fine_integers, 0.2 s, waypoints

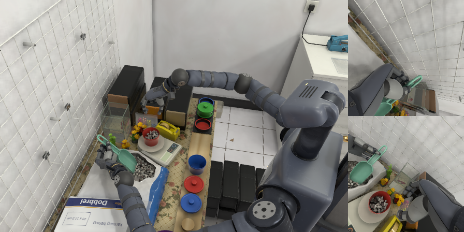R 677 -112 189, 4 4 -100, 93 38 5, 45, tips 15 17 125, 24 76 125, 6 76 125, -10 40 66, -21 39 60. L 753 130 147, 53 -84 12, -74 -39 54, 0, tips 15 -39 124, 21 -54 126, 3 -51 126, -12 -48 119, -26 -46 108. Base. Camera 125 691 1044, 36 -65 -67, -86 -50 3
67709,-11227,18864,17456,25925,876,4467,1532,1671,12456,2381,7648,12538,628,7628,12524,-964,4047,6605,-2137,3902,5980,75288,12956,14677,15451,-3354,12501,0,1543,-3887,12401,2122,-5419,12581,333,-5077,12565,-1197,-4837,11879,-2645,-4561,10787,0,0,0

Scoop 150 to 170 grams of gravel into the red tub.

67709,-11241,18858,17454,25926,871,4425,1545,1669,12460,2398,7583,12552,626,7583,12538,-1048,4054,6564,-2107,3872,6002,75393,11501,13459,15403,-3349,11068,0,1541,-6607,11144,1965,-3642,11801,428,-4344,12137,-1170,-4673,11797,-2758,-4674,10796,-13,0,-6
